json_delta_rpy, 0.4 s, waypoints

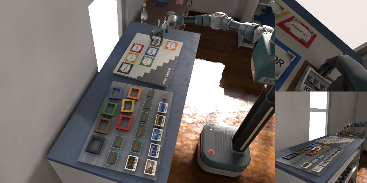R 718 -433 29, -1 -3 -100, 99 -14 0, 53, tips 15 10 124, 24 78 125, 7 79 125, -10 43 56, -22 42 51. Base. Camera 574 1099 1144, 12 -65 -75, -98 -20 1

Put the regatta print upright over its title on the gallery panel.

{"arm": {"position": {"x": 0.6, "y": 0.8, "z": 11.9}, "rotation": {"roll": 0.2, "pitch": 0.7, "yaw": 0.0}, "grip": 0.80, "thumb": {"thumb_x": 0.0, "thumb_y": -9.6, "thumb_z": 0.0}, "index": {"index_x": 0.0, "index_y": 16.5, "index_z": 0.0}, "middle": {"middle_x": 0.0, "middle_y": 12.6, "middle_z": 0.0}, "ring": {"ring_x": 0.0, "ring_y": -2.3, "ring_z": 6.2}, "little": {"little_x": -0.1, "little_y": -1.2, "little_z": 4.2}}}
